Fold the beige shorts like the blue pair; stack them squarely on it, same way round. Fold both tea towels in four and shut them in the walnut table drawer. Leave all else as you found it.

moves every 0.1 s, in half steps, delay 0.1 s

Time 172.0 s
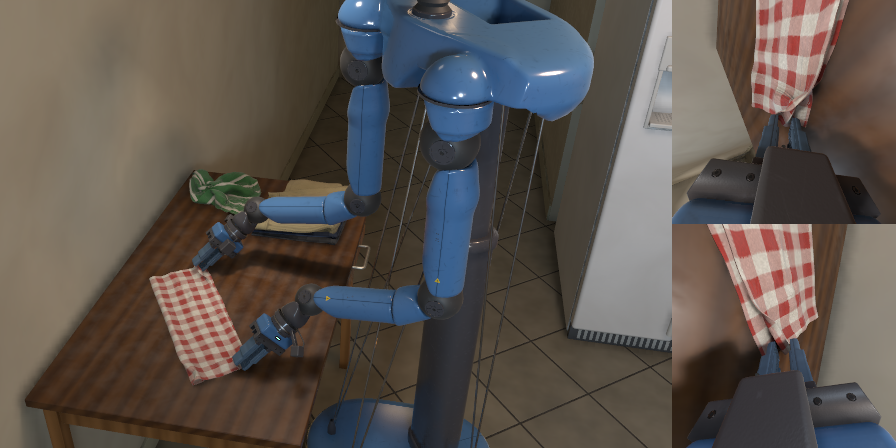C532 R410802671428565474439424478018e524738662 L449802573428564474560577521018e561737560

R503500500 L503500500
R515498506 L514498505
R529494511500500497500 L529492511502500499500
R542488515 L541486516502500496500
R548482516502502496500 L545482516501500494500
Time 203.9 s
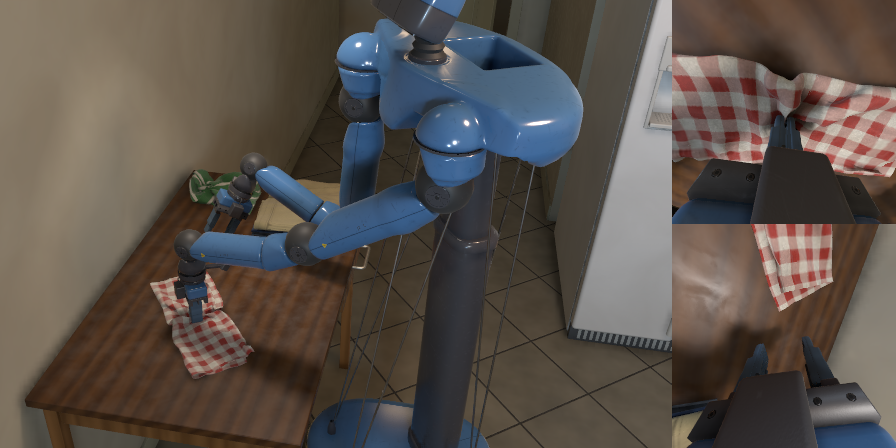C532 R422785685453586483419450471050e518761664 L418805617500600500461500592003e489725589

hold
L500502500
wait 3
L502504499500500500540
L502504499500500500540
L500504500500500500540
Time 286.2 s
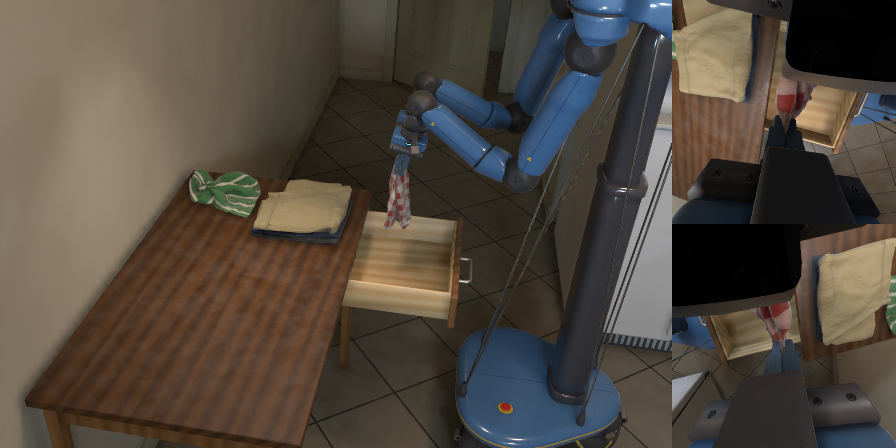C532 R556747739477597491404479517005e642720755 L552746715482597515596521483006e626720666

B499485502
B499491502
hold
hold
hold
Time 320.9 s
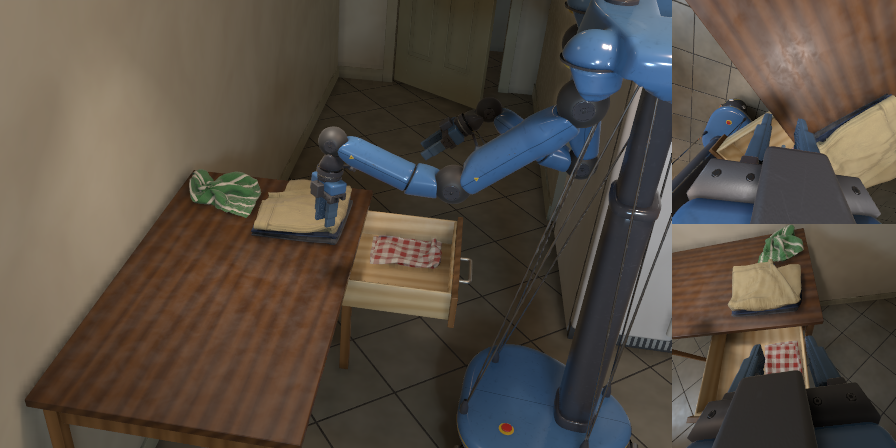C532 R574749751424565509512499599060e689745729 L499759664493600495443500582034e578719646

B493555470
B492555470
B493555470
B493555470
B493555470
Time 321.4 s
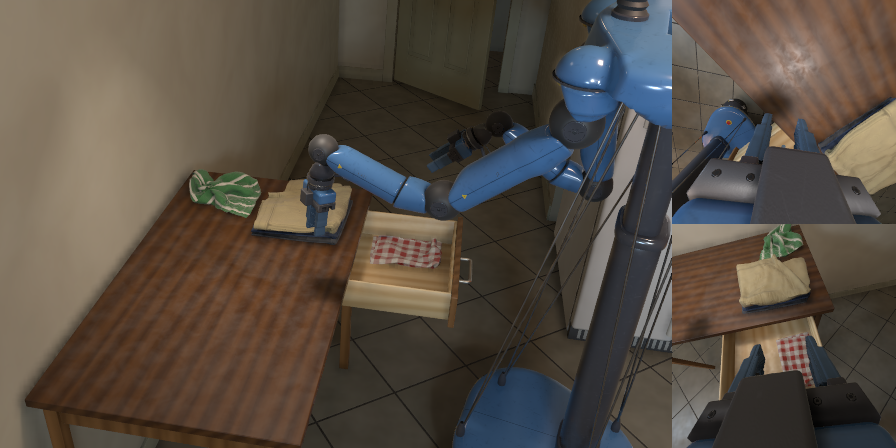C532 R577749732426565518523499597060e689745696 L492759654492600496453500588034e569719627

B492553471
B493551473
B494548474
B494544476
B494539478
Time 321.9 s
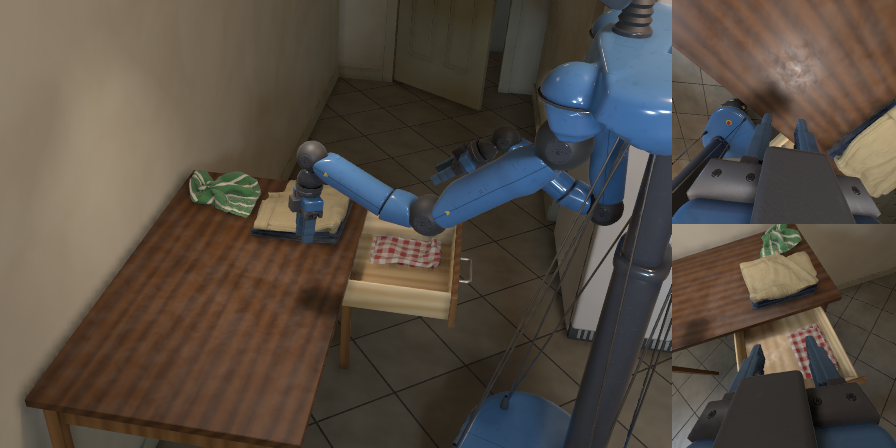C532 R578749713428565527534499594060e685745666 L485759645492600497463500593034e559719610

B495535481
B495531483
B496526486
B497521489
B498515492
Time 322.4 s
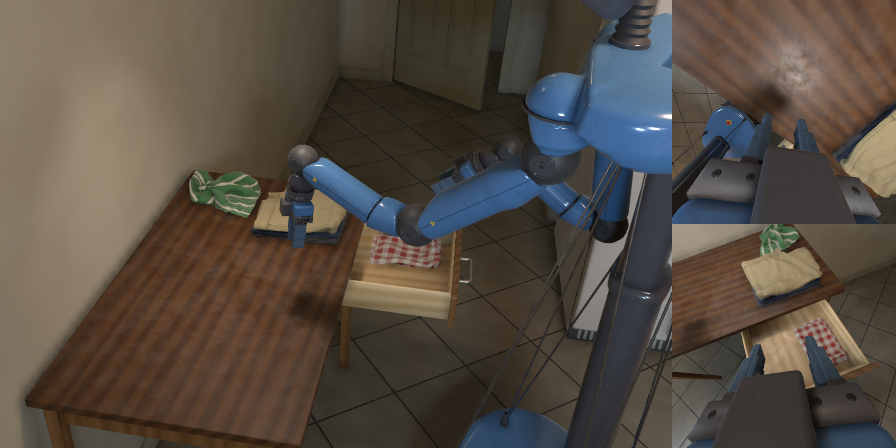C532 R578749701431565532541499591060e681745646 L480759640492600498470500595034e551719600

B498509495
B499504497
B502503497
B506505493
B510510488
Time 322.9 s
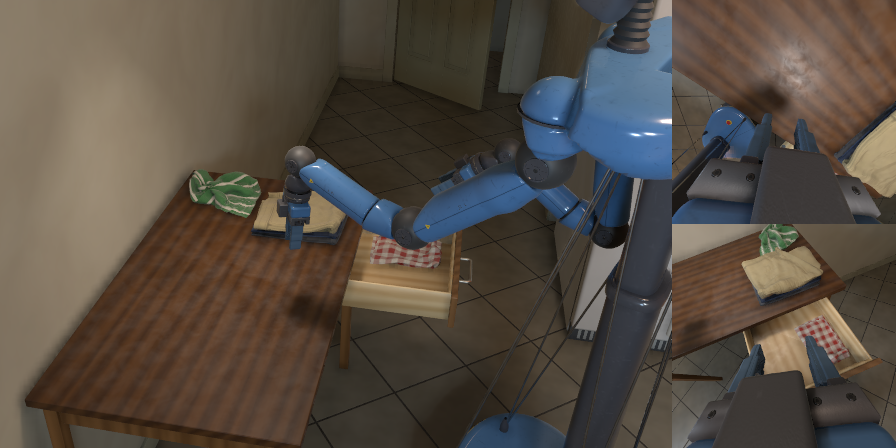C532 R578749699431565533543499590060e680745641 L479759639492600498472500596034e549719598

B515515483
B519519478
B522521473
B525524470
B528527466
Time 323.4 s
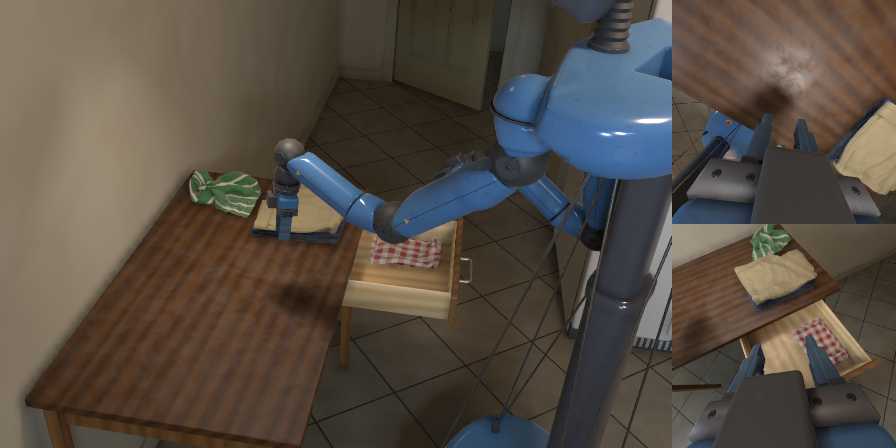C532 R574749702434565538549499587060e671745637 L470759650492600498479500598034e537719604

B531529463
B533530460
B535532458
B536534457
B537535456
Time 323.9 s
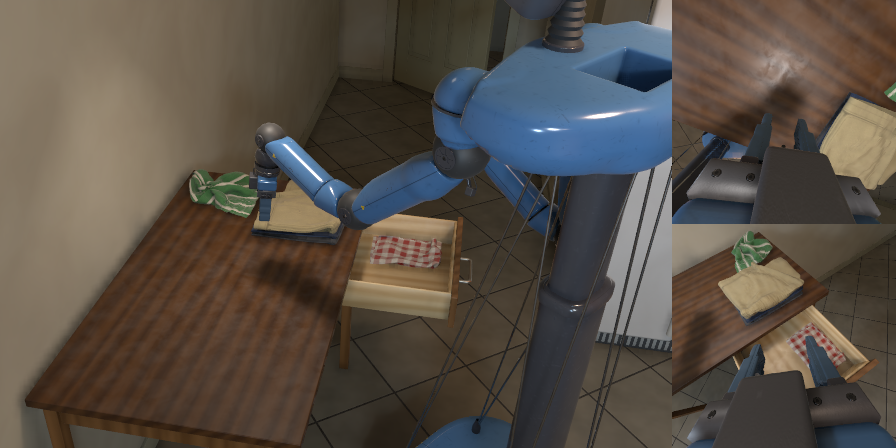C532 R567749710440565547561499579060e653745632 L457759674491600500494500600034e516719618

B538535455
B537534455
B536533457
B535532458
B534531460
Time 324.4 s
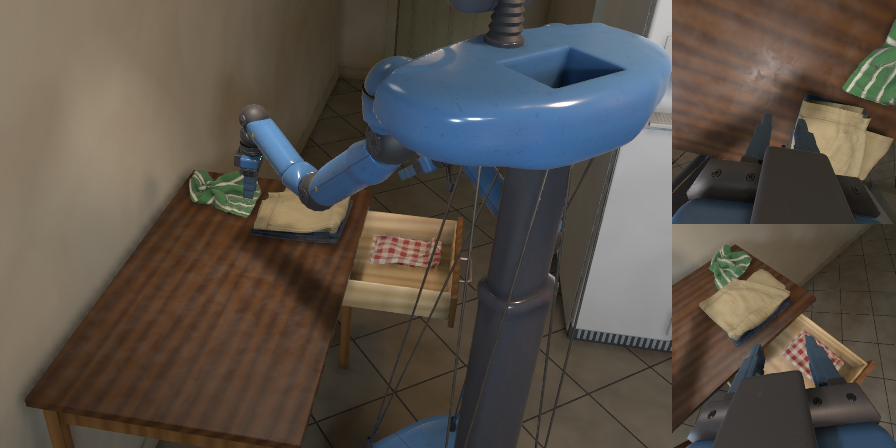C532 R559749720449565557574499567060e631745628 L445759704492600501511500599034e494719639

B531530462
B529528465
B526524469
B522521473
B518518477
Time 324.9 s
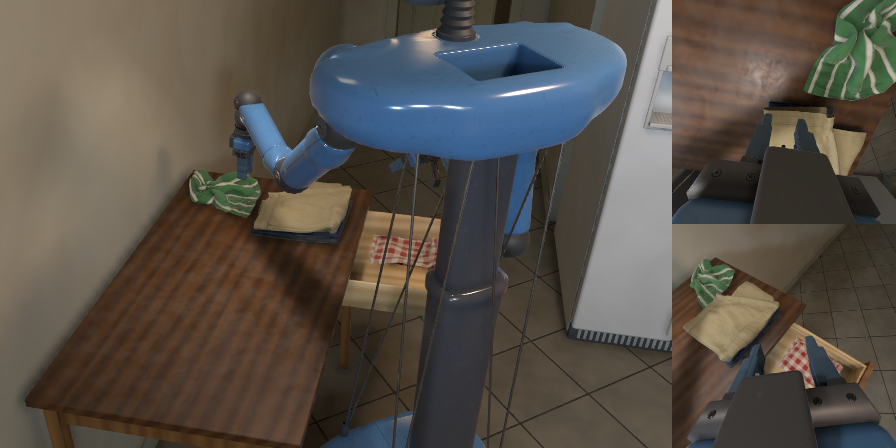C532 R554749730458565564583499556060e613745629 L439759730492600502525500597034e478719659

B515515481
B511511487
B507507492
hold
hold
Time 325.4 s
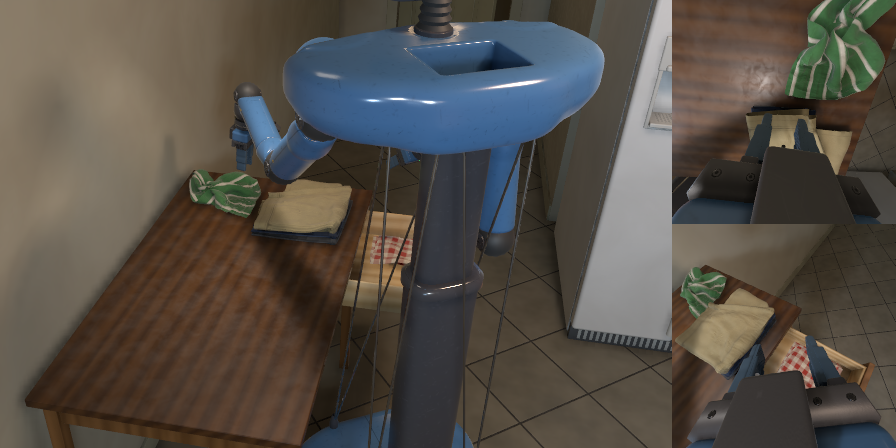C532 R553749735462565566586499550060e605745629 L438759742492600502531500595034e472719668

hold
hold
hold
hold
hold
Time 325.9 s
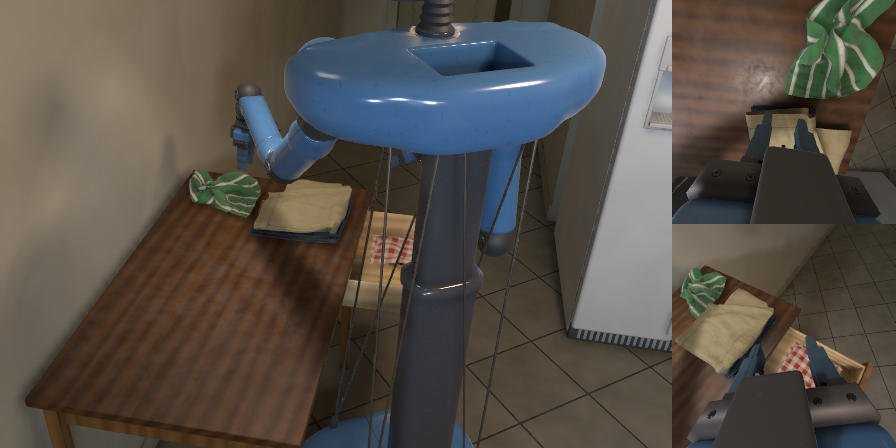C532 R554749734462565566586499550060e605745629 L438759742492600503531500595034e472719668

R500508500e500508500 L500508500e500508500
R502522499e500522500 L502520499e500522500
R502536499e502536499 L502536499e500536500
R500546500e500540497 L500548500e502542499
R500548500e502540496 L500550500e502542499
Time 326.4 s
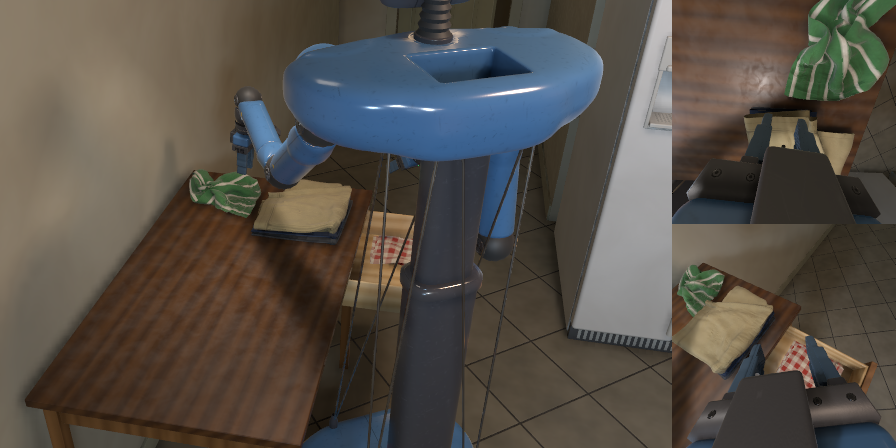C532 R553754735462565566586499550060e605749629 L438764742492600503531500595034e472723668

R500544500e500540497 L500542500e500540500
R500540500e500540500 L500540500e500540500
R500538500e500540500 L500538500e500540500
R500534500e500540503 L500534500e500538500
R500526500e498540507 L500526500e500538503
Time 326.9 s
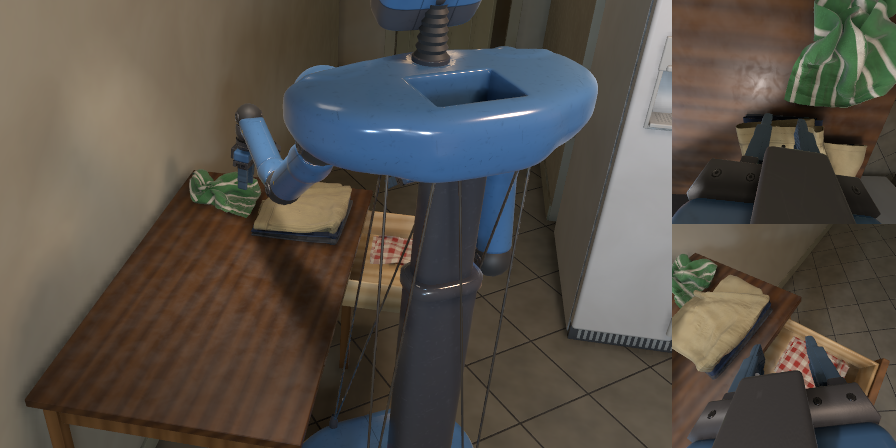C532 R553767735462565566586499550060e605760629 L438777742492600503531500595034e472735668

R500512500e496528505 L500512500e500524503
hold
hold
hold
hold
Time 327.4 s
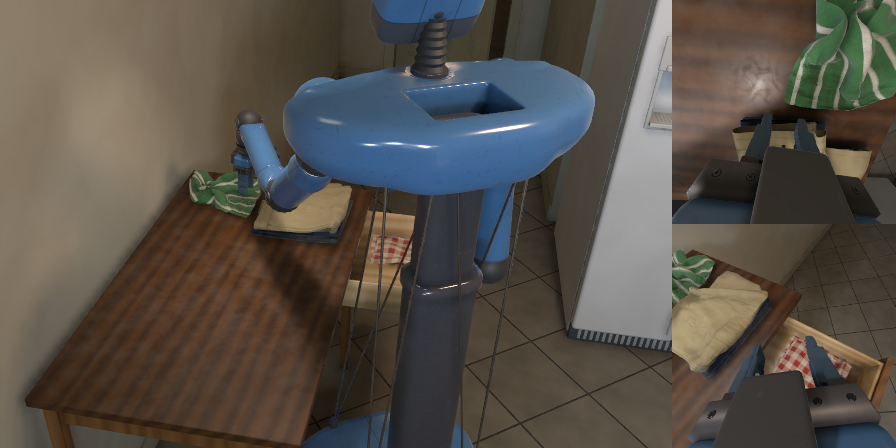C532 R553770735462565566586499550060e605766630 L438780742492600503531500595034e472740668

L498512504
L495524509499500498500
L491538512499500496500
L491546515499502496500
L491552515499502496500
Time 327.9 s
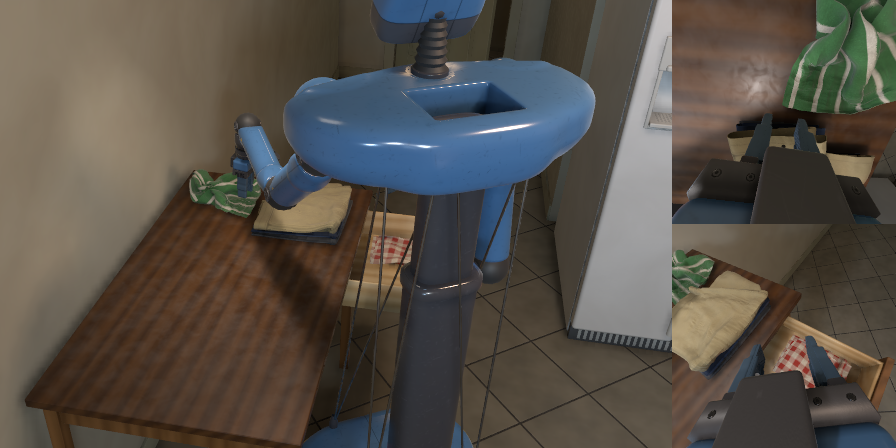C532 R553770735462565566586499550060e605766630 L437785744493600502531500595034e471738670

L491552512499500496500
L493552508
L495552506
L498542504
L500528503
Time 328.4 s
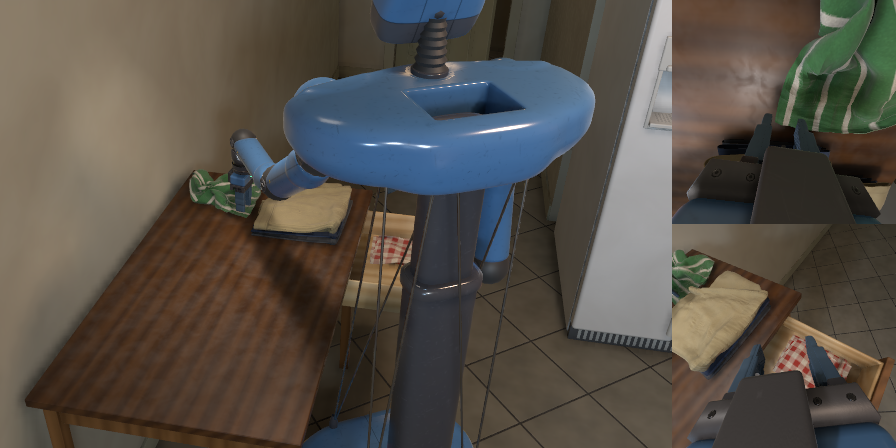C532 R553770735462565566586499550060e605766630 L435800747496600501532501595034e469733673

L500514503
L500504500
hold
hold
hold
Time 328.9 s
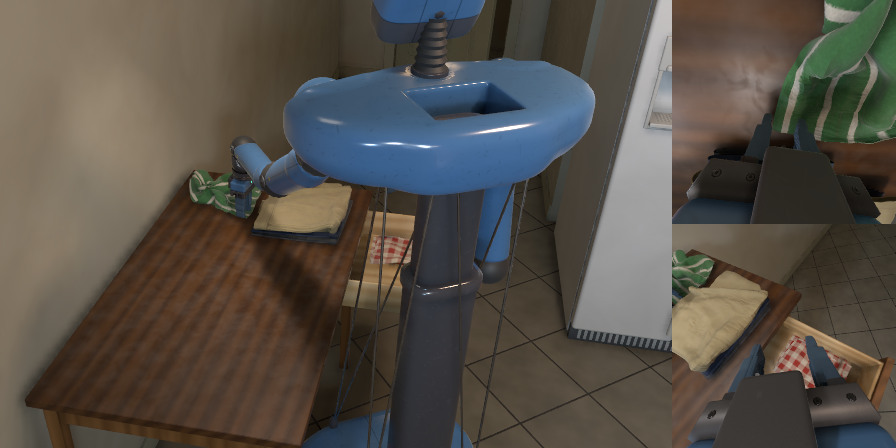C532 R553770735462565566586499550060e605766630 L435804747496600501532500595034e468732674

hold
L500502500
L500504500
L500504500
L500504500
L500506500
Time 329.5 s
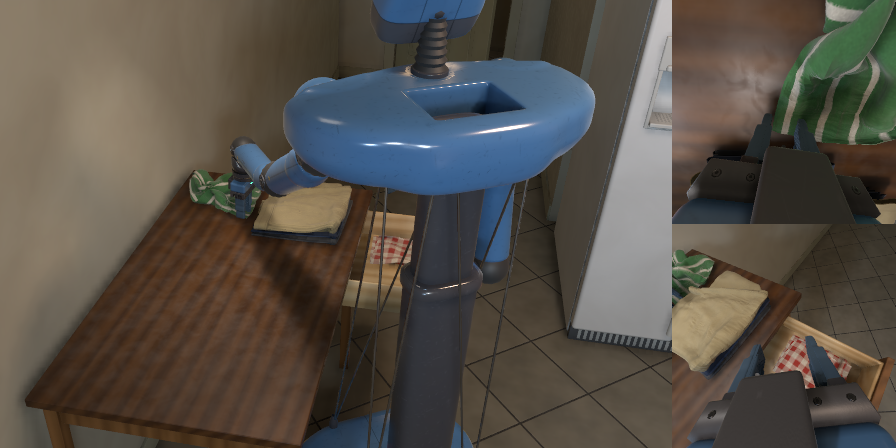C532 R553770735462565566586499550060e605766630 L435805747496600501532500595034e468732674

hold
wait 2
L500502500
L500504500
hold
hold
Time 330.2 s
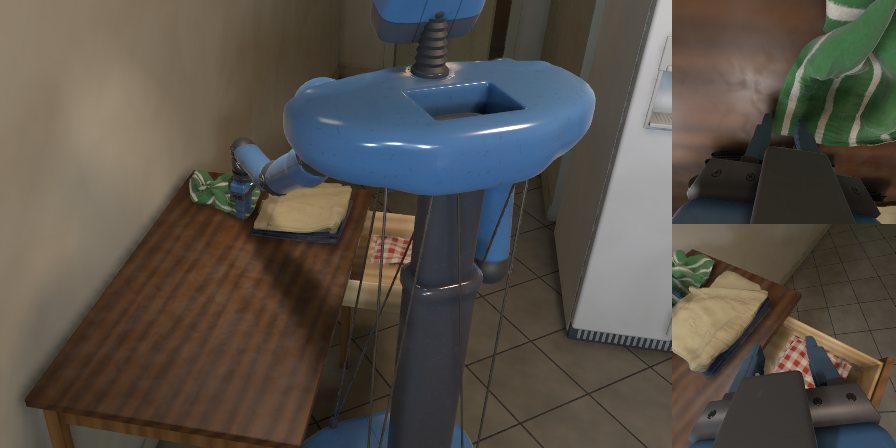C532 R553770735462565566586499550060e605766629 L435806747496600501532500595034e468731675

L499506498
hold
hold
L502504499500500500483
hold
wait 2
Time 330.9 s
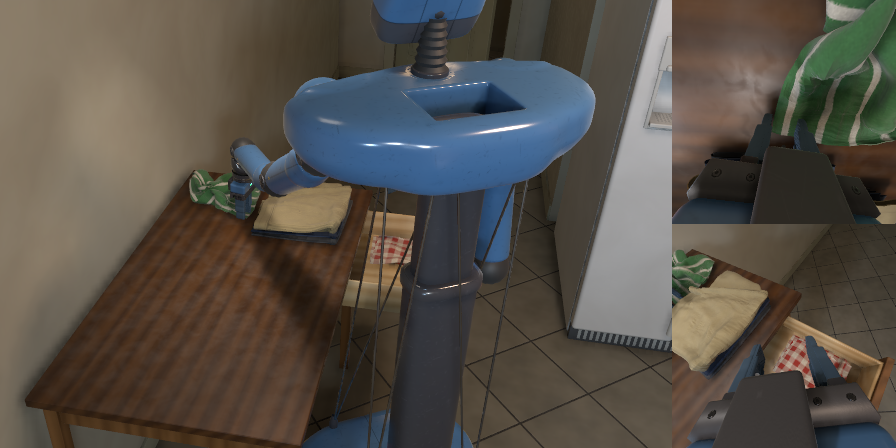C532 R553770735462565566586499550060e605766629 L435806747497600502532499595034e468732674

hold
L499506498
hold
hold
hold
hold
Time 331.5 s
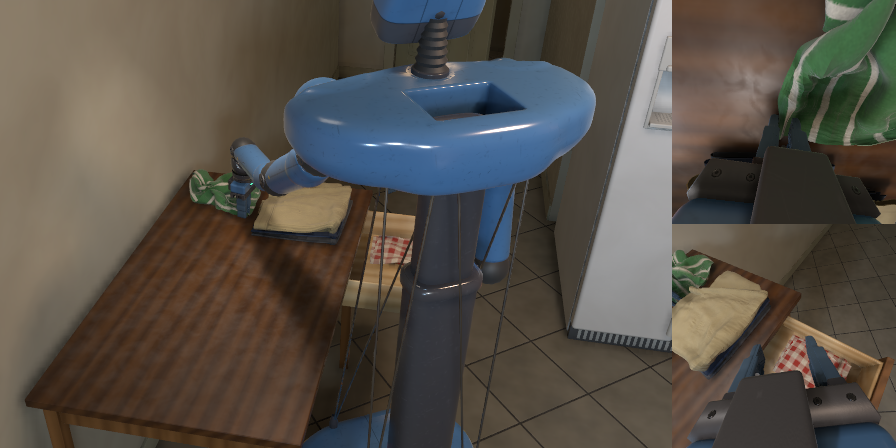C532 R554770735462565566586499550060e605766629 L435806748497600502532499595017e468731675

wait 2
L500506497498500501491
L500506497497500500491
L500506497499500498491
L499506498500500500500
L498506497498500501495
hold
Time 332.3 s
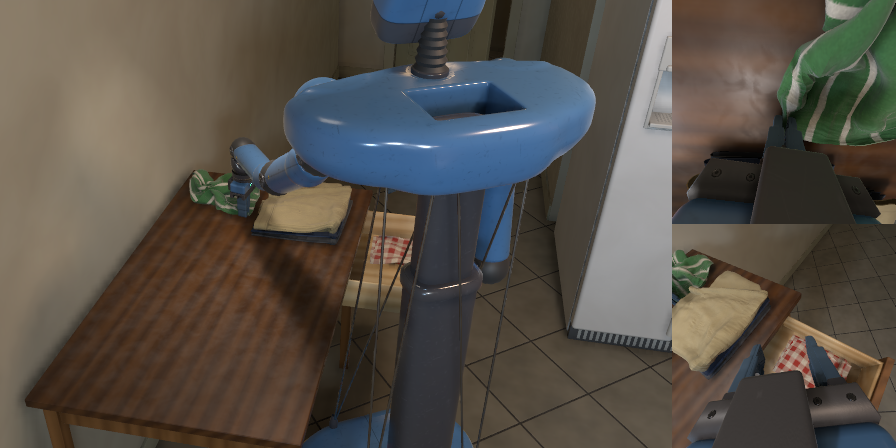C532 R553770735462565566586499550060e605766629 L435806748497600502532499595007e468731675

L500506497
hold
hold
hold
L499508498
hold
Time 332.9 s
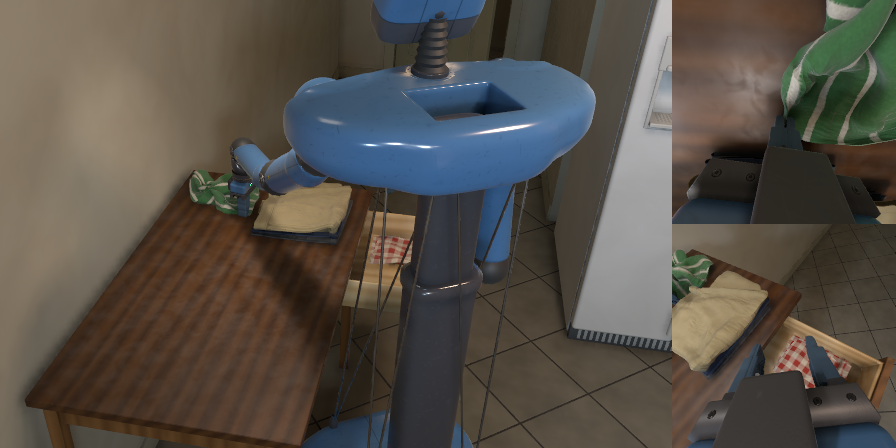C532 R553770735462565566586499550060e605766629 L435806747497600501532500595003e468731675

hold
hold
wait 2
L499494498
L499486496
L499474496
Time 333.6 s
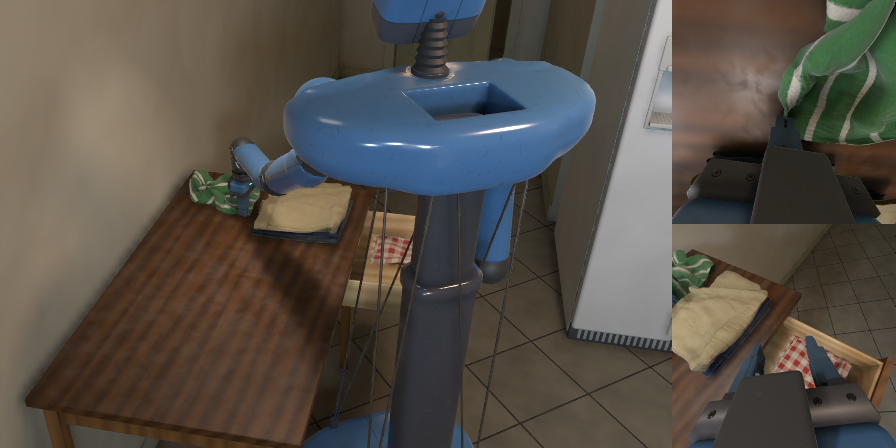C532 R553770735462565566586499550060e605766629 L435805747497600501532500595003e468731675

L497462492
L494456489501500504500
L493458488
L492460486501500504500
L489462483501500504500
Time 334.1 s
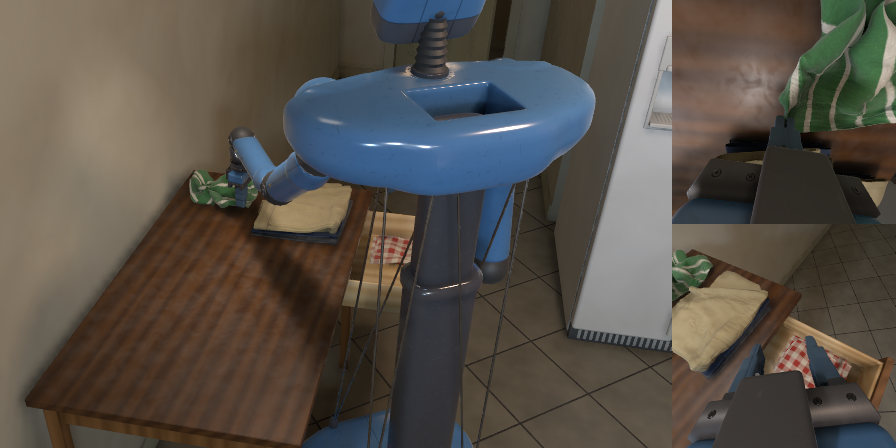C532 R553770735462565566586499550060e605766630 L434796745495600502532500595003e469736671

L492472483501500504500
L495480486
L497490492
hold
hold
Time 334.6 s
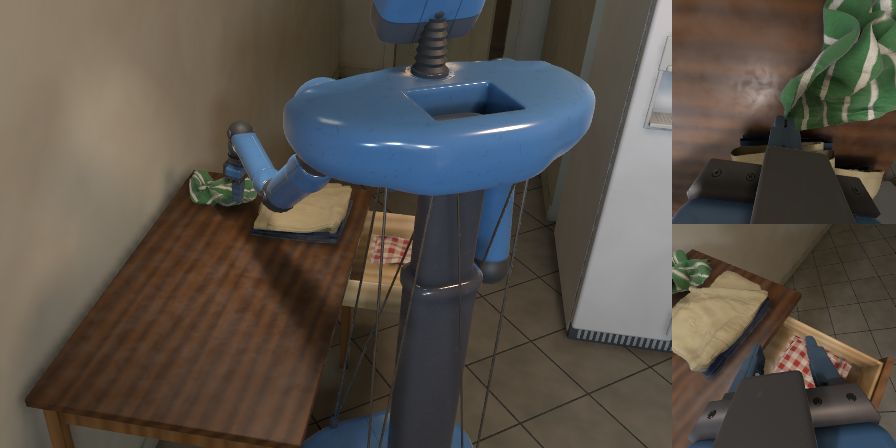C532 R553770735462565566586499550060e605766630 L431789741492600503532500595003e469740668

hold
hold
L498494497500506503500
L494490495501514504500
L491486492501522504500
L486482488501528504500
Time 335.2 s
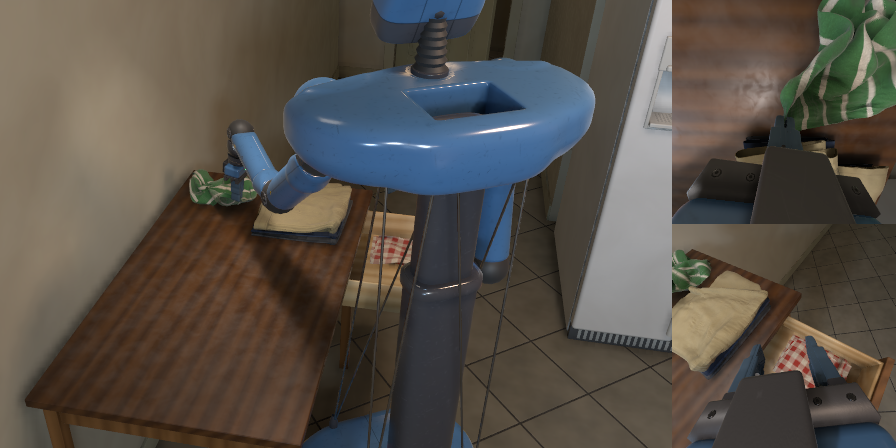C532 R553770735462565566586499550060e605766630 L431787741490599504539500592003e469740667

L486480488501532504500
L487482490502532506500
L489482489502532506500
L489482489499530506500
L490480490499530506500
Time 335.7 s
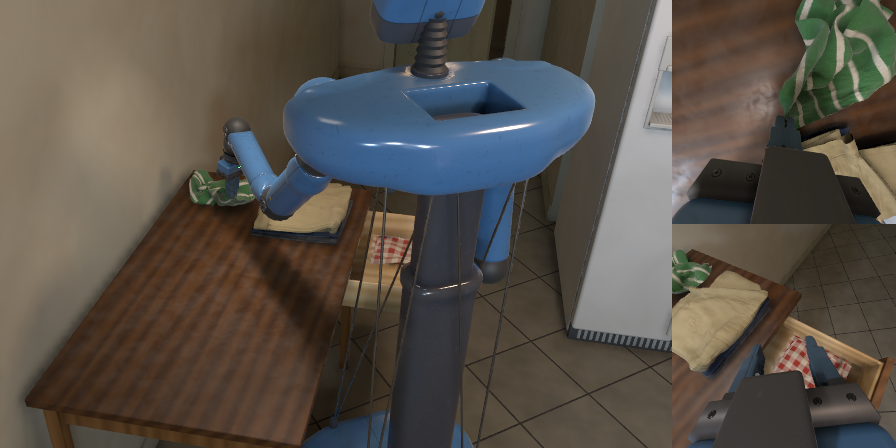C532 R553770735462565566586499550060e605766629 L427782738487599509565502576003e469743663

L490482490502532506500
L491484489502532506500
L491482489501530504500
L493482491499530506500
L494484489499530508500
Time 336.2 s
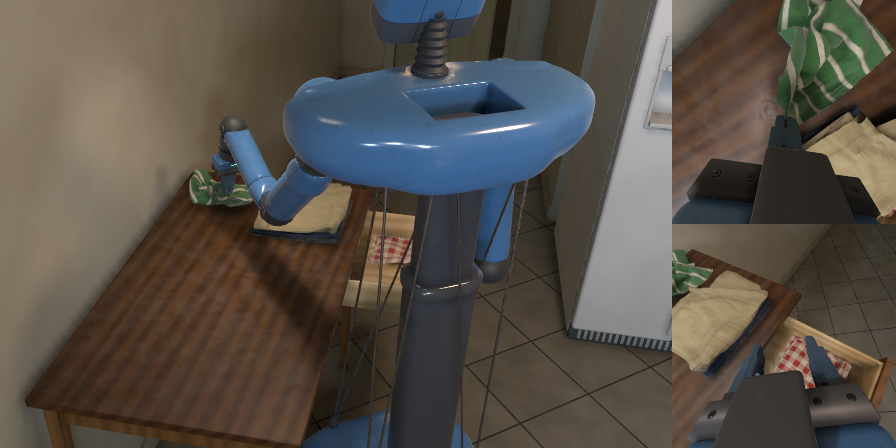C532 R553770735462565566586499550060e605766630 L424777735485598514584505554003e469745660

L493484488499530508500
L493484488496530508500
L493482488496530508500
L496482488497530510500
L496484488497530510500
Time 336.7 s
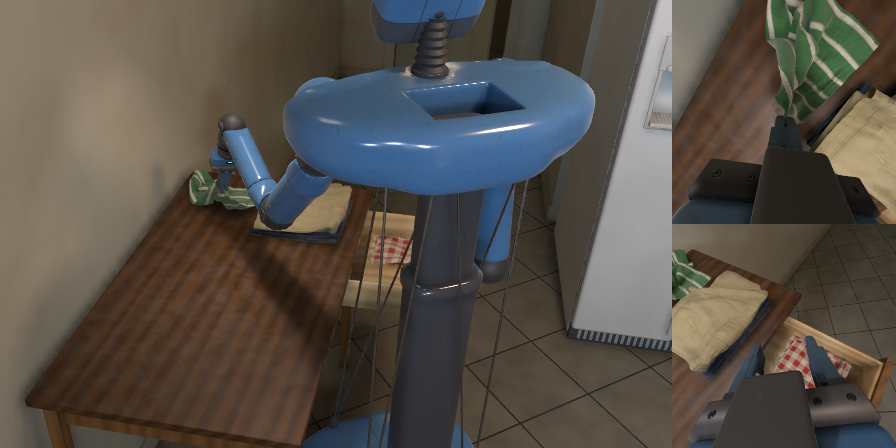C532 R553770735462565566586499550060e605766629 L422773732482597516595512530003e469747658

L494484489497530510500
L494484489497530510500
L494486489497530510500
L494486489497530510500
L494484489497528510500
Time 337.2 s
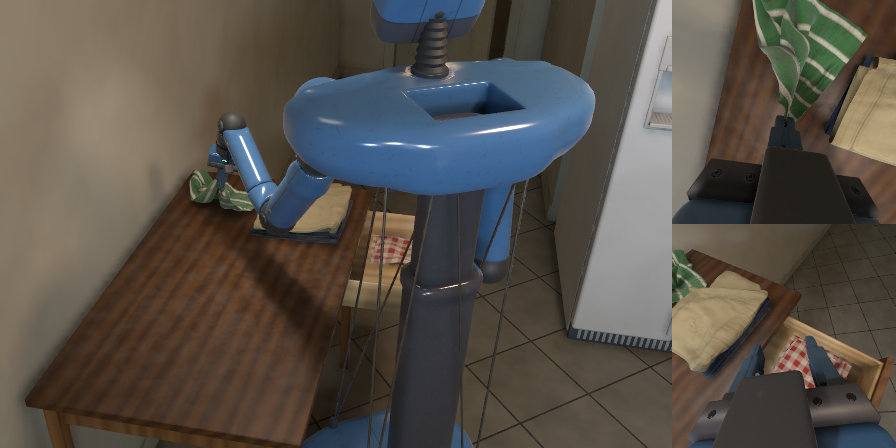C532 R553770735462565566586499550060e605766629 L421768729478595521597523498003e469749656

L495486491497528510500
L495486491497530510500
L495486491496530511500
L495484491496530511500
L495486491496530508500
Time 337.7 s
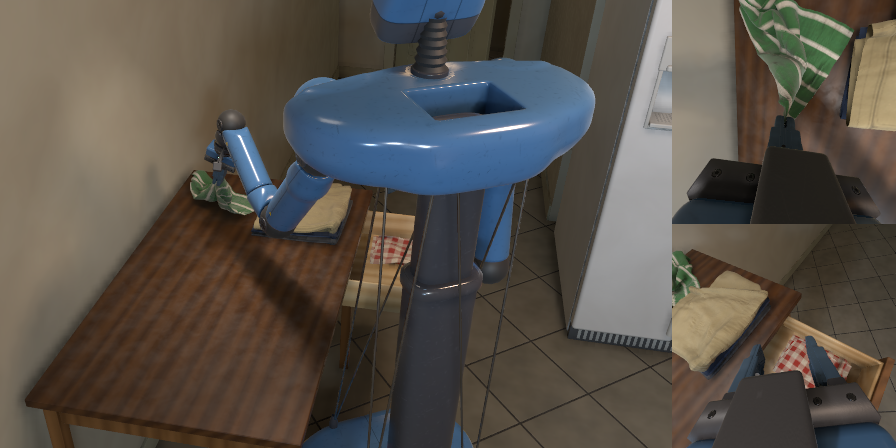C532 R553770735462565566586499550060e605766629 L419764726475594525590532470003e469751653

L495486491498528507500
L497488492498524507500
L498492494498518507500
hold
hold
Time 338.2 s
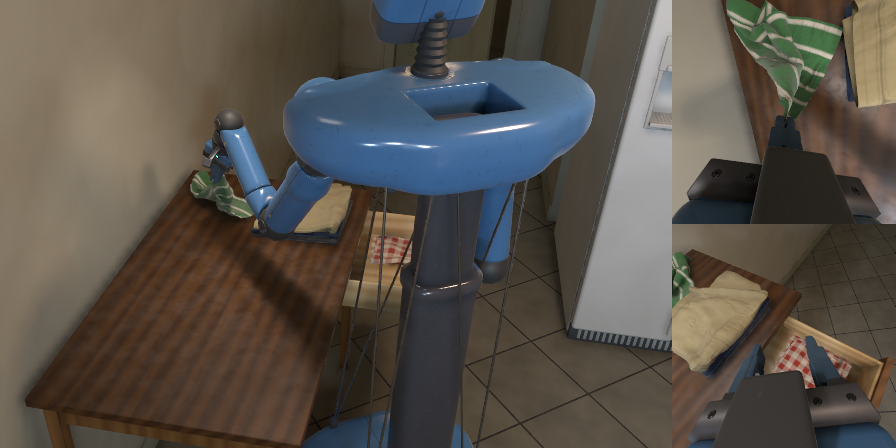C532 R553770735462565566586499550060e605766629 L418762724475593528579536450003e469751652

hold
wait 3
B499500503
B498501512
B496502525
B494502539
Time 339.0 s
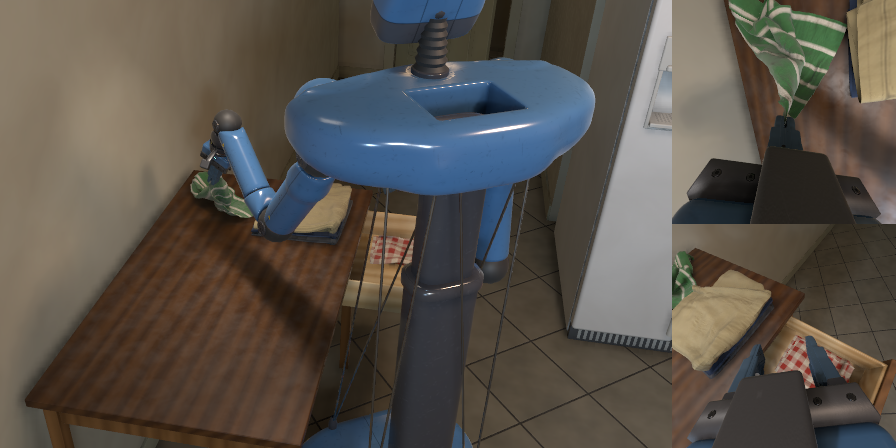C532 R550770734460565565585499553060e604766630 L416762720474593527580536453003e468751650

B492503550
B491504558
B490504565
B489504570
B489504572
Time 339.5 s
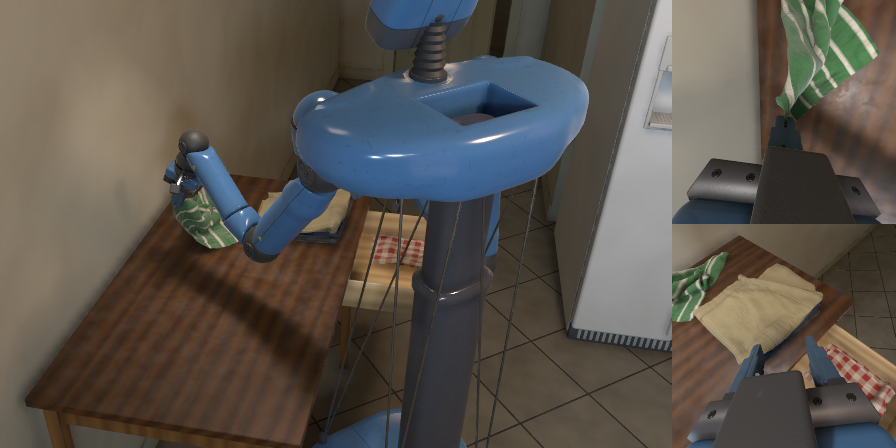C532 R523770725447565555572499570060e599766635 L394762682469593521589536471003e461751627

B489504572
B490504570
B490504564
B491503556
B493502546
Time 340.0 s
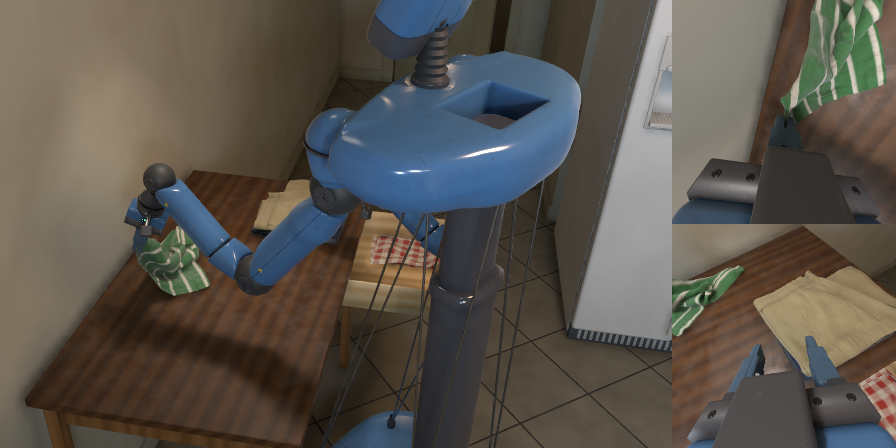C532 R493770706435565539551499586060e590766639 L380762631465593512593536495003e460751595

B495502535
B497502523
hold
hold
hold
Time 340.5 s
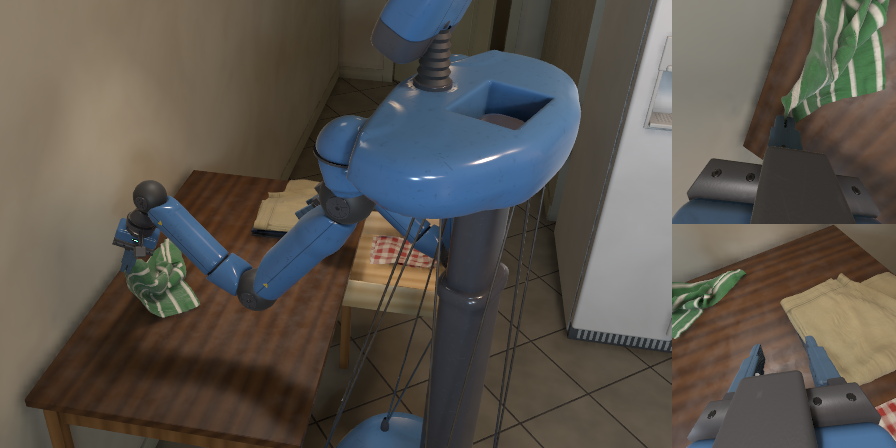C532 R484770697431565533542499591060e586766641 L379762612463593509593536504003e462751581

hold
hold
hold
hold
hold
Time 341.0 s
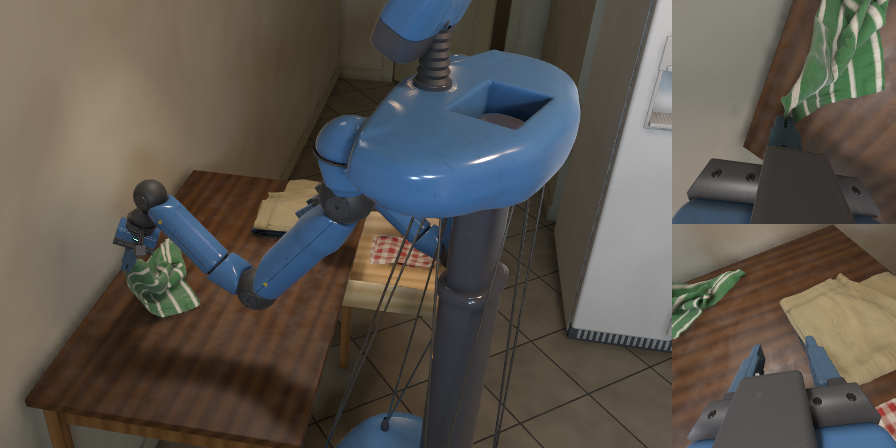C532 R484770698431565533542499591060e586766641 L379762612463593509593536504003e462751582

R500500500
hold
R499500498500500500474
R489500489502496496500
R475500474504490489500
R457504458504486482500
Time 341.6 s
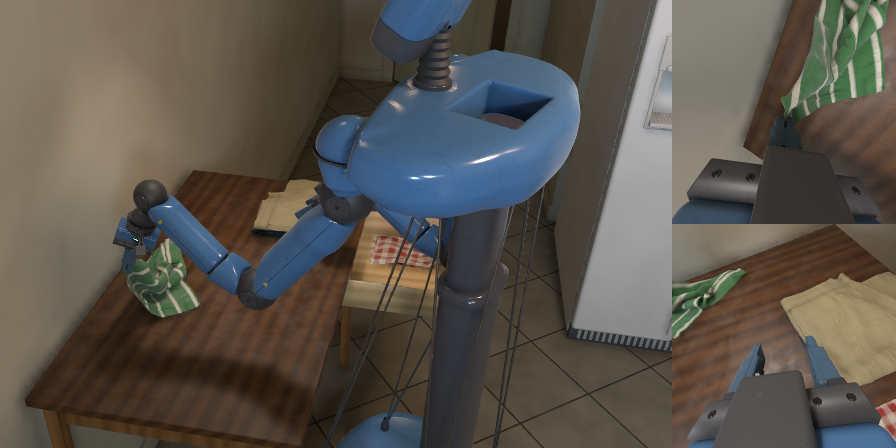C532 R483770697432565532541498591060e585766641 L379761612463593509593536504003e462751581

R444506445504482476500
R438506439506478475500
R438506439506478475500
R441506440506478475500
R442508441506478475500
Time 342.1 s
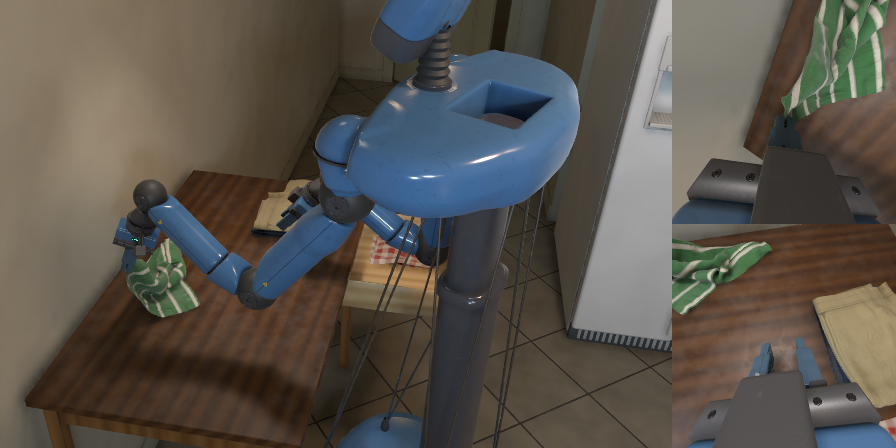C532 R468772682442578525523486596034e568768650 L379762613463593509593536504003e462751582

R441510444506478475500
R441508444506480475500
R441508444504478476500
R441510444503476478500
R441514444498474481500
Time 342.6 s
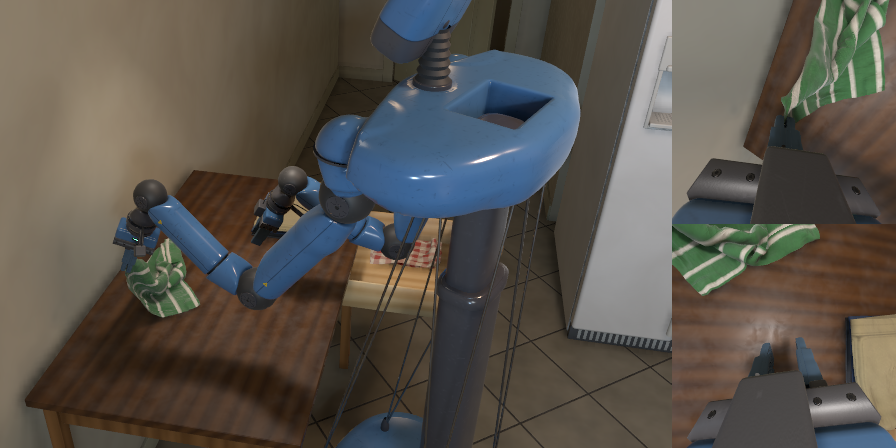C532 R451775667458589519498478598034e545763651 L379762612463593509593536504003e462751581

R441518444493472485500
R441522444490472487500
R441524444490472487500
R441530444490470487500
R440534445490470490500
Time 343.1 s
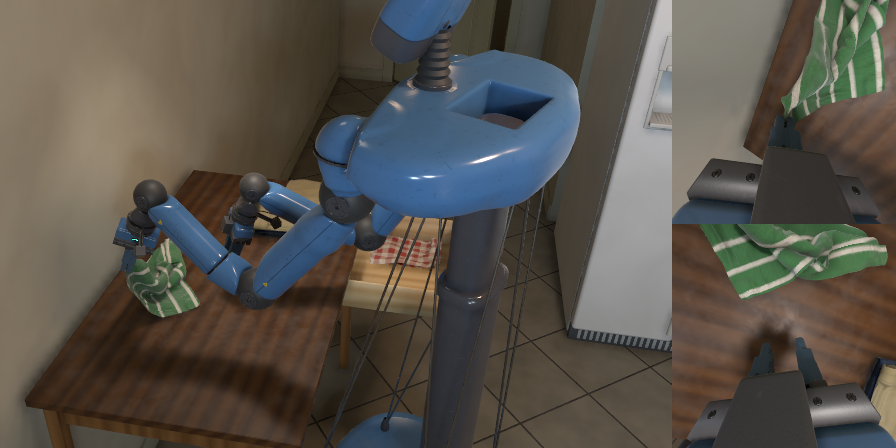C532 R434780651469595505470485594034e526755649 L379762612463593509593536504003e462751581

R441536447491470489500
R445538449490472487500
R455532459491478489500
R467522470495484494500
R481512485496490498500
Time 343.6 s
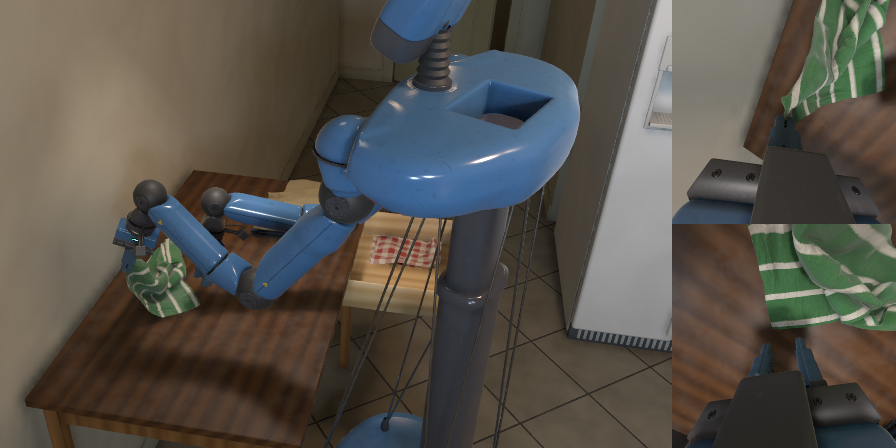C532 R418790637482598490445498584034e509742646 L379762612463593509593536504003e462751581

hold
hold
hold
hold
hold
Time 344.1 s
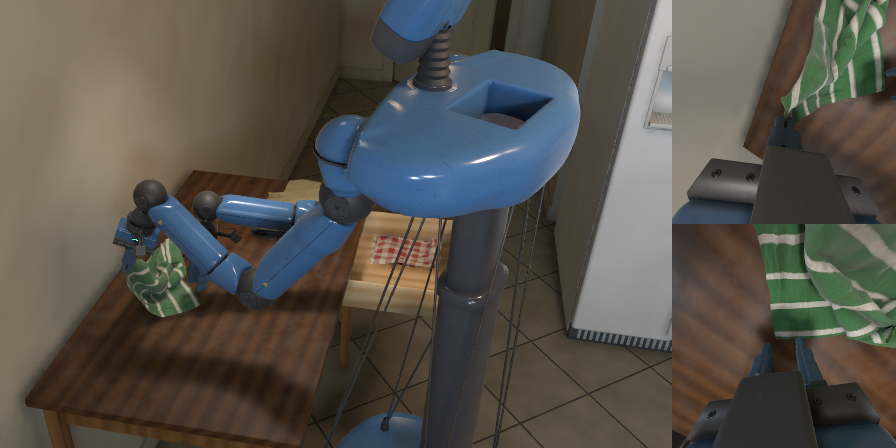C532 R416792635483598487441500581034e506739646 L379762612463593509593536504003e462751581

R498508497
R496516495
R492522493
R490530490
R489532489
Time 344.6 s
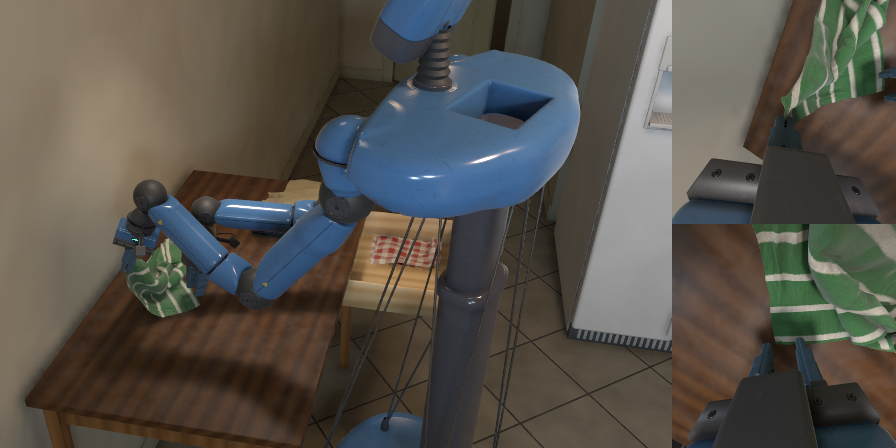C532 R415795634483598487441500581034e505737646 L379762612463593509593536504003e462751581

R488532491
R491526492
R495516494
R498508497
R499502498501500502500
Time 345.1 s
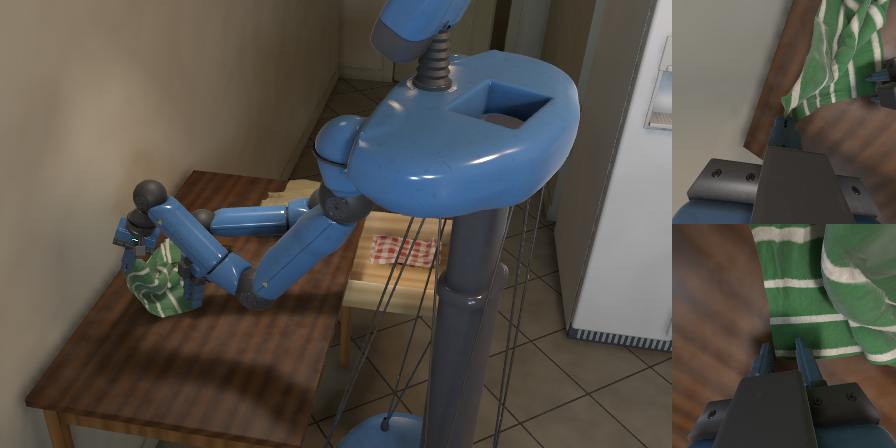C532 R412804632483598488441500581034e501733644 L379762612463593509593536504003e462751581

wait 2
R500498500
hold
R498498501
hold
R501498502
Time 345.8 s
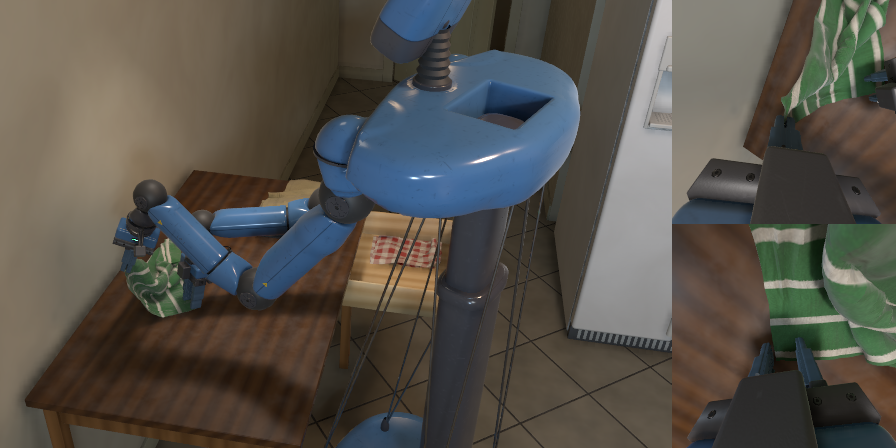C532 R412804632483598488441500581034e501733644 L379762612463593509593536504003e462751581

hold
hold
hold
R500500500
R500504500
R500506500
